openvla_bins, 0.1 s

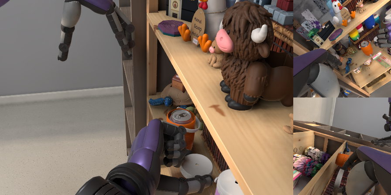R 118 172 709, 84 16 52, -38 -50 78, 44, tips 26 32 217, 27 128 219, 11 76 117, -17 71 105, -37 71 95. L -158 -142 878, 0 84 54, -99 9 -14, 168, tips 26 19 216, 37 -182 218, 7 -183 219, -22 -184 213, -49 -181 180. Camera 1532, 0 -84 -54

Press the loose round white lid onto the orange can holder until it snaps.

128 112 120 128 131 129 44 128 128 128 128 128 128 128 128 127 128 128 127 128 128 127 128 128 128 128 128 128 255 128 128 128 128 128 128 128 128 128 128 128 128 128 128 128
